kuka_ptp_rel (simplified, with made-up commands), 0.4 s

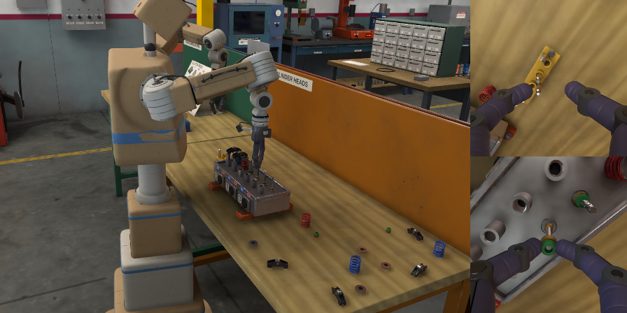R joints 107 -1 -113 89 -67 16 125, 378 -67 150, 0 0 -100, 57 82 0, 10, tips 0 -14 146, 0 13 146. L joints 135 55 -130 120 -77 20 13, 327 377 230, 0 0 -100, 71 70 0, 30, tips 0 23 146, 0 -23 147. Torso joints 596. Base. Camera -91 -1448 750, 25 90 -37, 97 -26 3

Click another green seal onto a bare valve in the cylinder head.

R: PTP_REL {A1 -5.11, A2 -0.89, A3 -2.54, A4 -2.51, A5 2.24, A6 -3.99, A7 -1.39}
R: GRIP(0.0)
L: GRIP(30.0)
